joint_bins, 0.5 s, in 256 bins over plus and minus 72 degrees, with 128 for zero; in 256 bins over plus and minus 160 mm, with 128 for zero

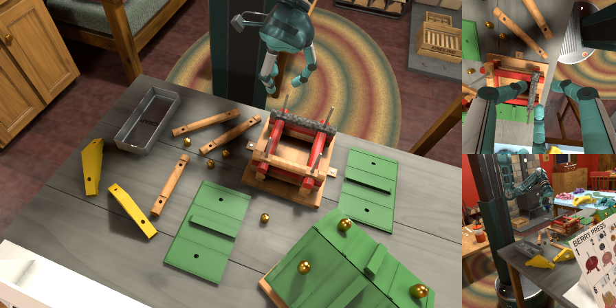R joints -15 -9 133 -33 -99 -129, 345 15 169, 3 5 -100, -68 73 2, 47, tips 0 -32 152, 27 16 152, -27 16 152. Torso joints 790. Base. Camera 818 -150 590, -56 8 -82, 10 99 2

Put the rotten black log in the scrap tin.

114 133 93 131 159 129 80 128 128 128 128 128 128 128 128 128 128 128 128 128
